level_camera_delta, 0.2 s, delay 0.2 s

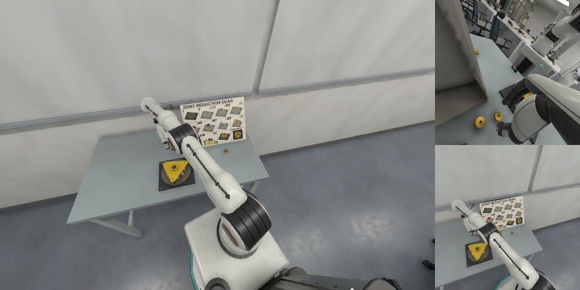R -265 749 607, 4 100 -3, 67 -5 -74, 44, tips 21 34 177, 34 99 178, 9 99 178, -14 57 94, -31 55 85. Camera 804, 0 77 64, 100 0 0

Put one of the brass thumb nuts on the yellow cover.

R500511501500499501501t499499500i500500500m500500500r500500500l500500500
